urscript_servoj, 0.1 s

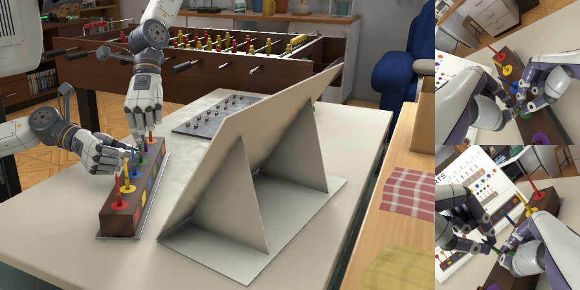R joints -7 -1 -54 107 -65 -48 139, 437 126 73, 62 73 -28, 76 -65 0, 0, tips 16 38 124, 17 52 125, 6 44 67, -10 42 59, -22 40 53. L joints 118 46 -144 126 53 -21 46, 445 139 107, 1 2 -100, -59 81 1, 0, tips 16 -39 124, 16 -55 125, 7 -45 62, -10 -42 56, -22 -42 51. Torso joints 657. Base. Camera 1098 -397 448, -58 71 -40, 78 63 0
servoj([-0.1213, -0.0200, -0.9361, 1.8592, -1.1348, -0.8327, 2.4173]) # right
rq_move(255) # right
set_thumb([0.016, 0.038, 0.124]) # right
set_index([0.017, 0.052, 0.125]) # right
set_middle([0.006, 0.044, 0.067]) # right
set_ring([-0.010, 0.042, 0.059]) # right
set_little([-0.022, 0.040, 0.053]) # right
servoj([2.0642, 0.8009, -2.5189, 2.1974, 0.9260, -0.3600, 0.8058]) # left
rq_move(255) # left
set_thumb([0.016, -0.039, 0.124]) # left
set_index([0.016, -0.055, 0.125]) # left
set_middle([0.007, -0.045, 0.062]) # left
set_ring([-0.010, -0.042, 0.056]) # left
set_little([-0.022, -0.042, 0.051]) # left
set_torso([0.657])
set_base([0.000, 0.000, 0.0000])

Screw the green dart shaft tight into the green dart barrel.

servoj([-0.1163, -0.0272, -0.9367, 1.8530, -1.1329, -0.8336, 2.4130]) # right
set_thumb([0.016, 0.043, 0.122]) # right
set_index([0.017, 0.049, 0.124]) # right
set_middle([0.006, 0.044, 0.066]) # right
set_little([-0.021, 0.040, 0.054]) # right
servoj([2.1203, 0.7515, -2.5997, 2.1470, 1.2672, -0.2108, 0.3875]) # left
set_thumb([0.016, -0.050, 0.120]) # left
set_index([0.018, -0.044, 0.121]) # left
set_middle([0.006, -0.044, 0.063]) # left
set_ring([-0.011, -0.043, 0.056]) # left
set_little([-0.021, -0.041, 0.052]) # left
set_torso([0.656])
set_base([0.000, 0.000, 0.0002])
